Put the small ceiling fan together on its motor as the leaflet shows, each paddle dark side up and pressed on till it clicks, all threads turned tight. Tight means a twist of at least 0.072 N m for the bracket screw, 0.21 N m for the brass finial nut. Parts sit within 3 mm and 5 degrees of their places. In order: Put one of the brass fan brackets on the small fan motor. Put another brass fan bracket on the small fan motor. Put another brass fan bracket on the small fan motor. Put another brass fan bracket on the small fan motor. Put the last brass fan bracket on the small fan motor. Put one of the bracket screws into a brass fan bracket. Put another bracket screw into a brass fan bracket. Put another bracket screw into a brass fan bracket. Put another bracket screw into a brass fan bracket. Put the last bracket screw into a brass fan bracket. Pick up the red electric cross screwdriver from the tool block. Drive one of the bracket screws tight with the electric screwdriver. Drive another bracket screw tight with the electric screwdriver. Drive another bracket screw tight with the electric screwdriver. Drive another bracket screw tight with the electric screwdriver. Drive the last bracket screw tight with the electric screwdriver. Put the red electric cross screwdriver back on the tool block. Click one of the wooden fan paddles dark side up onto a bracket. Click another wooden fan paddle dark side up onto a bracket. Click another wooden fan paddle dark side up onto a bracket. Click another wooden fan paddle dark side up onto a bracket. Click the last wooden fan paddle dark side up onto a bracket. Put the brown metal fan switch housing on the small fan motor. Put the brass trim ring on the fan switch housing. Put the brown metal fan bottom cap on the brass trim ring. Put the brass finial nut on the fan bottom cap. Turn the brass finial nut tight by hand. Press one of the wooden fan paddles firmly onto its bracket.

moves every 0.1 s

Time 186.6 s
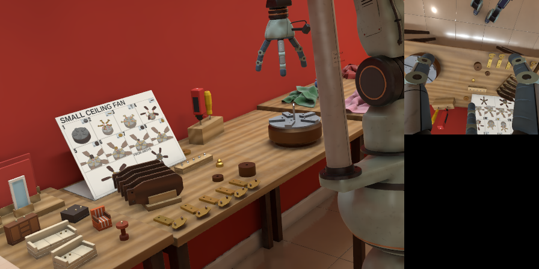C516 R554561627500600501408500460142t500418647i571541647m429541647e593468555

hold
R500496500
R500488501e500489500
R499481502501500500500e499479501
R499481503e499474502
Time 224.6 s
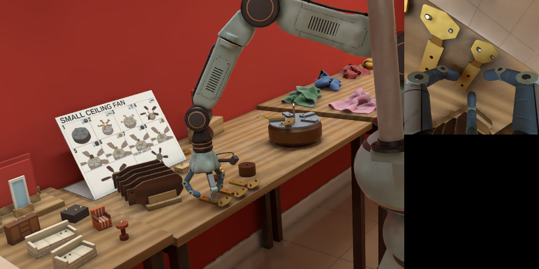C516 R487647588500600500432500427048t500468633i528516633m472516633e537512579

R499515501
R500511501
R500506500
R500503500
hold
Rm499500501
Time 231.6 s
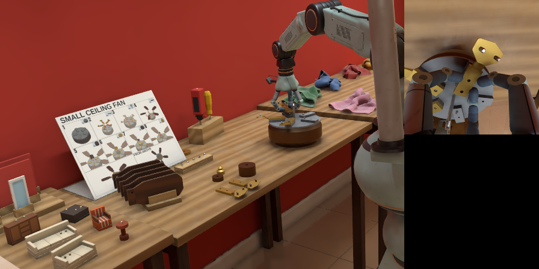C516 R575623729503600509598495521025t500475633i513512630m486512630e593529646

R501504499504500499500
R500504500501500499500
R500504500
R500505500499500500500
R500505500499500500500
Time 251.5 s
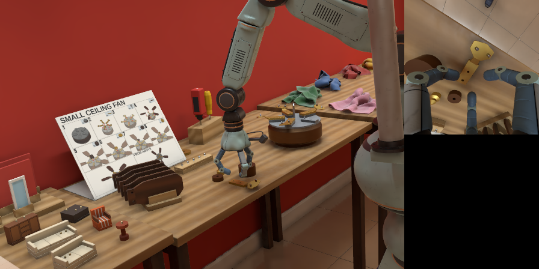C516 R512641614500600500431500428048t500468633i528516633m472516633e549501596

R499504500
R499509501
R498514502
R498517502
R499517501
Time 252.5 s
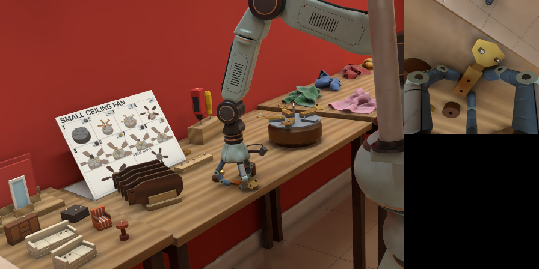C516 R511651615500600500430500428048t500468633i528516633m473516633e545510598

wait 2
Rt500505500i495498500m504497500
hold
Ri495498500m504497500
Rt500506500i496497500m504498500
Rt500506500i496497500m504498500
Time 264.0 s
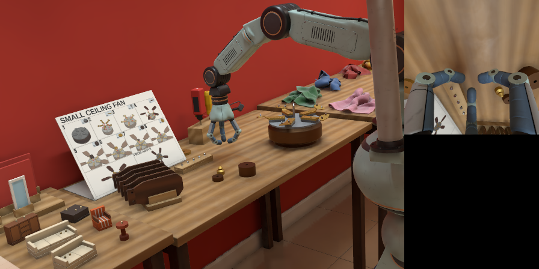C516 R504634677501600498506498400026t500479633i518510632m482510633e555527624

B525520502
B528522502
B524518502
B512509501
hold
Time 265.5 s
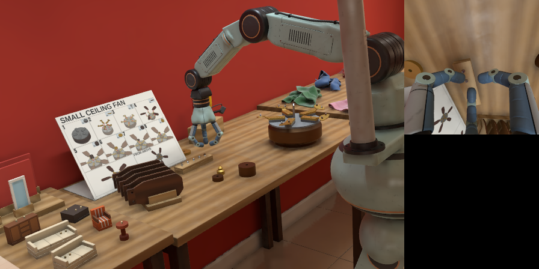C516 R488635675501600498508498400026t500479633i518510632m482510633e540527624

R472505480501492500500
R465506474501490501500
R462507469501489501500
R464506470501489501500
R471505475501491501500
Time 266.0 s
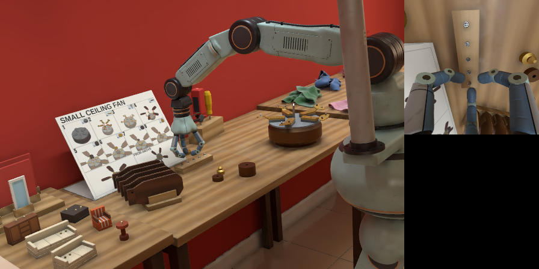C516 R469638661501600500527500404026t500479633i518510632m482510633e531533616

R480503482500494501500
R490502491500497501500
hold
R500500500
hold
hold
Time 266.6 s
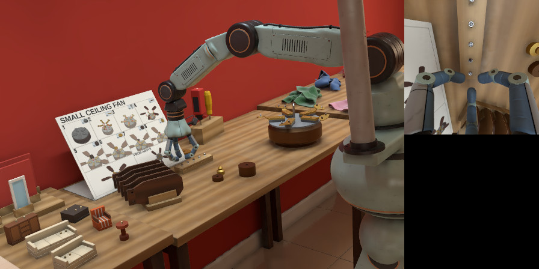C516 R465638657500600500531500405026t500479633i518510632m482510633e528535613

R500502501
R500505502
R500508502
R500509502
R500509502
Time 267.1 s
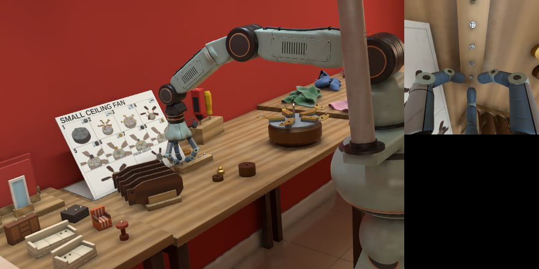C516 R465642658500600500531500405026t500479633i518510632m482510633e528538613

R500508501
R500506500
R500504500
hold
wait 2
Rt500506500i496498500m504498500
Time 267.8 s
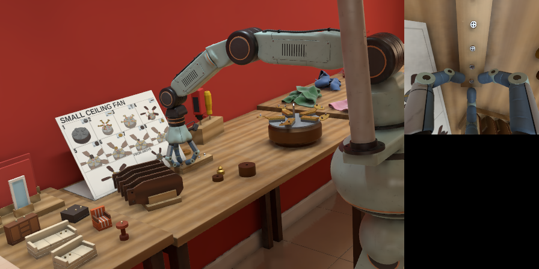C516 R465644658500600500531500405026t500479633i518510632m482510633e528540614

hold
Rt500506500i496498500m504497500
Rt500504500i496497500m504497500
Rt500504500i496497500m504497500
Rt500504500i496497500m505498500
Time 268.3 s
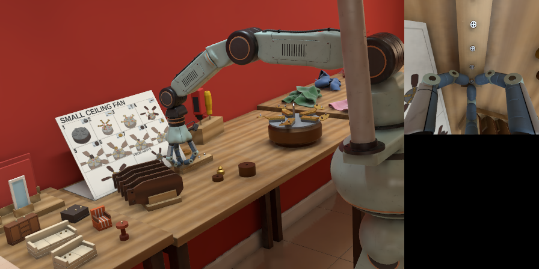C516 R465644658500600500531500405012t500487633i512507633m488507633e528540614

Rt500505500i496498500m505498500
Rt500505500i496498500m505498500
Rt500505500i495498500m505497500
Rt500501499i499500499m501499499
Rt500502497i496498496m504497496
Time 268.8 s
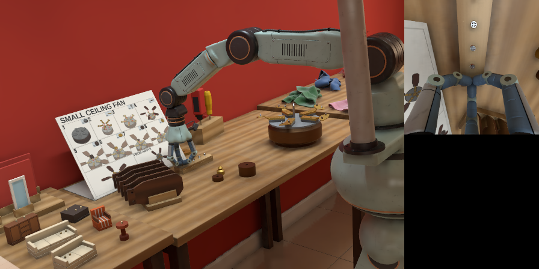C516 R465644658500600500531500405003t500492634i509505634m492505634e528540614

Rt500503496i495497495m505497495
hold
Rt500504497i494497496m506497495
Rt500505497m507497495
Ri493496495m507496495
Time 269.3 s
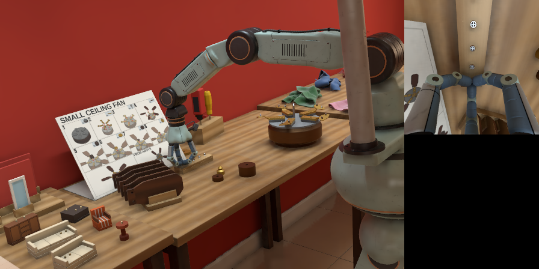C516 R465644658500600500531500405003t500491633i509505633m492505633e528540614

Rt500506496i492496494m508496494
R500498500
R500495500
R500491500
R501487500
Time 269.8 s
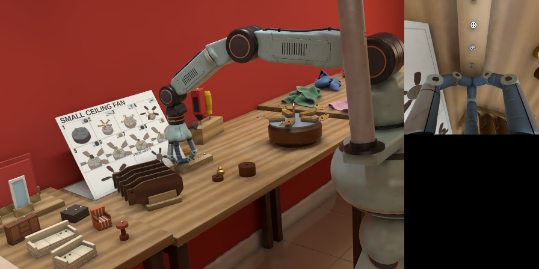C516 R465643658500600500531500405003t500491633i509505633m492505633e528539614

R503482504499501499500
R507478510499502499500
R514475519500504500500
R522473527500505500500
R528474533500507500500
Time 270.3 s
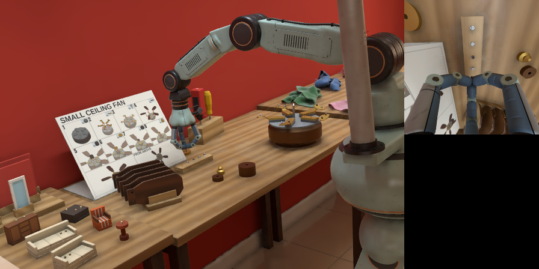C516 R471630666500600500526500403003t500491633i509505633m492505633e533530617

R532476538500508500500
R537477540499508499500
R539479539499509499500
R540482538500509499500
R542484538500509499500
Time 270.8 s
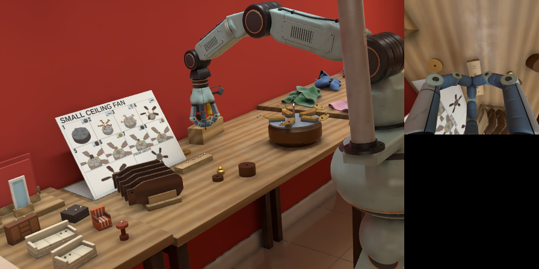C516 R492618688501600499509499400003t500491633i509505633m492505633e544523627

R544485537500509500500
R547487536500509500500
R548490533500509499500
R548492532501510499500
R549495530501510500500
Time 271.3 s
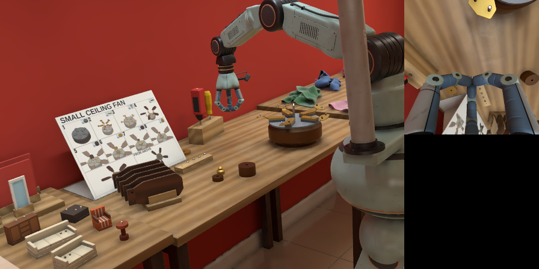C516 R517611707501600499492499400003t500491633i509505633m492505633e558521636

R552497528500509500500
R554499527500509500500m509496493
R553501525500509500500
R554503523500510499500
R556506521500510499500
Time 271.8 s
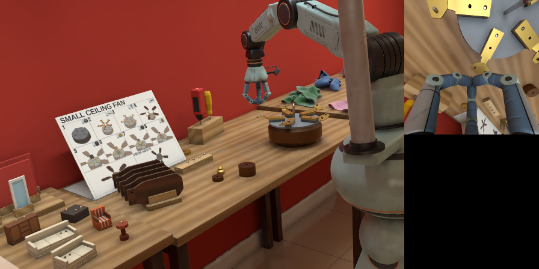C516 R546611722500600499474499404003t500491633i509505633m492505633e573522644

R553510518501509500500
R549512515501508500500
R541512511500507500500
R530510507500505500500
R518507504
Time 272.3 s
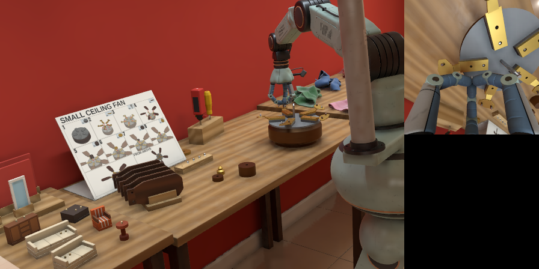C516 R571617729499600499460499408003t500491633i509505633m492505633e585526649

R508503502501501499500
hold
hold
hold
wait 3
R500501500
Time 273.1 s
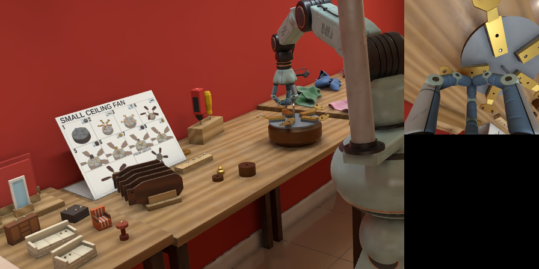C516 R573617730500600500460500409003t500491633i509505633m492505633e586526649

R500503499
R500504498
R501504498
R501504499t500505497i491495493
R501504499
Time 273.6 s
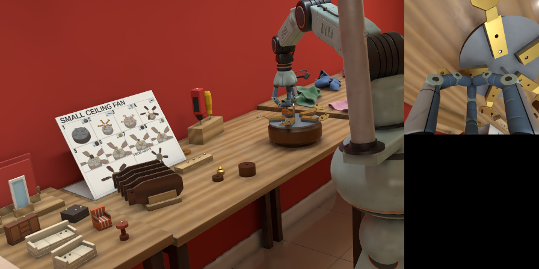C516 R573619729500600500460500409003t500491633i509505633m492505633e586526649

R500505499
R500505500
R500505500
R500504500
R500500500
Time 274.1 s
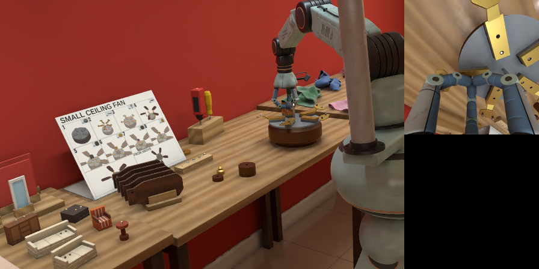C516 R573621729500600500460500409003t500491633i509505632m492505633e586526649

hold
hold
hold
hold
hold
R501498499
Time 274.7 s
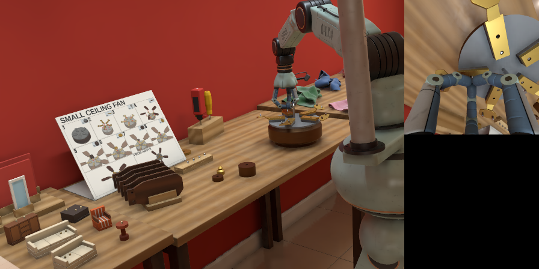C516 R573621729500600500460500409003t500491633i509505632m492505633e586526649

R501497499
R500495500
R499494500
R500494500
R500496500
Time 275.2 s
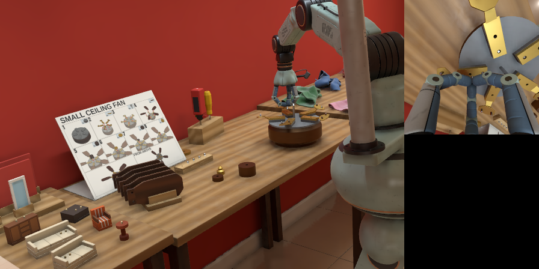C516 R573618729500600500460500409003t500491633i509505632m492505633e586525648

hold
hold
R500500500
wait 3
R500502501
R500504502
R500504502500501501500
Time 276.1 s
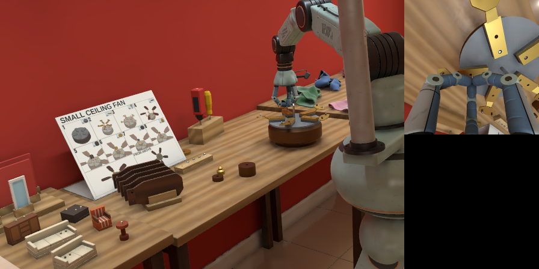C516 R573619729500600500459500409003t500491633i509505632m492505633e586525649

R500503502
R500503502
R500504501
R500505500
R500504500
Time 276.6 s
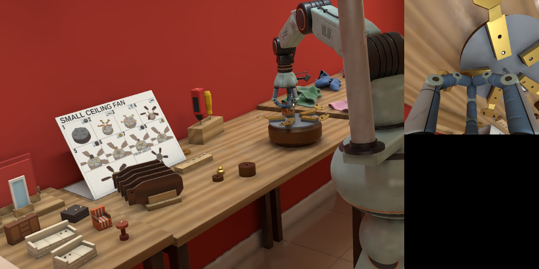C516 R573621730499600500459499409003t500491633i509505632m492505633e586528649

R499504500
R499504500
R500504500
R500503500
hold
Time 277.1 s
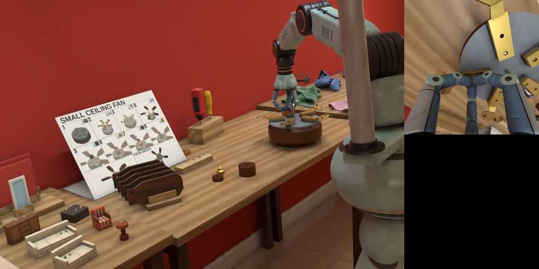C516 R573623730499600500459500409003t500491633i509505633m492505633e586529650

hold
Rt500503498i495498497m505498497
Rt500501500i499500500m501500500
Rt500498500i502501500m498501500
Rt500495500i504502500m496502500
Rt500489500i508505500m491505500
Rt500491500i506504500m493504500
Rt500495500
hold
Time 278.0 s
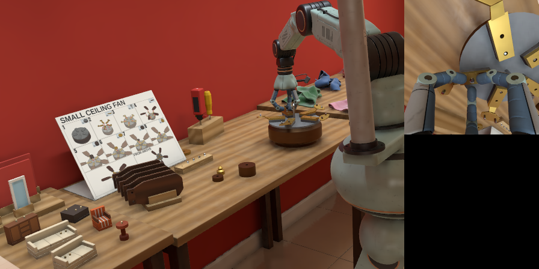C516 R573623730499600500459499409022t500481633i516509632m484510633e586529650

hold
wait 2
R499496500t500498500i502501500m498501500
R497491499500499500500
R488487497500498500500
R477486494500496500500
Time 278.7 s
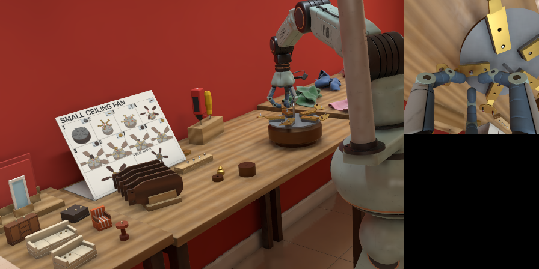C516 R569619729499600500461500408026t500479633i518510632m482511633e585526649

R464488490500493499500
R453491487500492499500
R447495483500491500500
R445498480500490500500
R445500478500490500500
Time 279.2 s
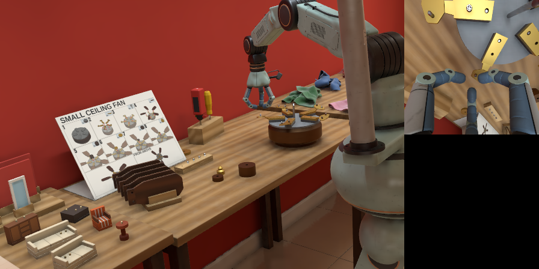C516 R542615720500600500477500403026t500479633i518510632m482511633e572523644

R444502476499490500500
R446505473499489500500
R448507472500489500500
R448508470500490501500
R449509468500490501500
